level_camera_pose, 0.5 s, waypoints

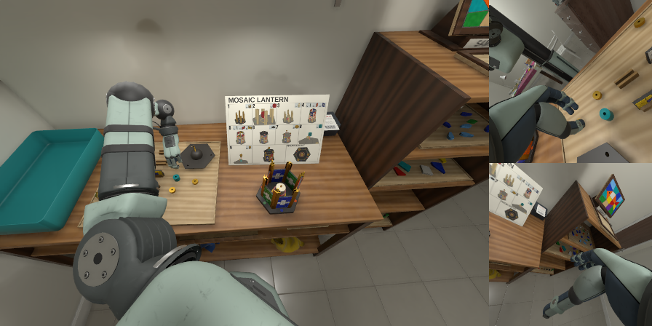R 403 261 81, 0 100 1, 55 -1 84, 81, tips 13 -10 103, 18 89 104, 3 90 105, -11 90 102. L -272 572 434, 2 100 -2, -22 3 97, 19, tips 13 -24 104, 20 -55 105, 6 -55 105, -8 -33 55. Base. Head 33 53. Camera 684, 0 80 60, 100 0 0
R601565270500600501555499584081t500500500i500500500m500500500r500500500 L432643359502600498478503597019t500500500i500500500m500500500r500500500 B500500500 E500500

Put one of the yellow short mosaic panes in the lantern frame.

L407653360500600499495501600019
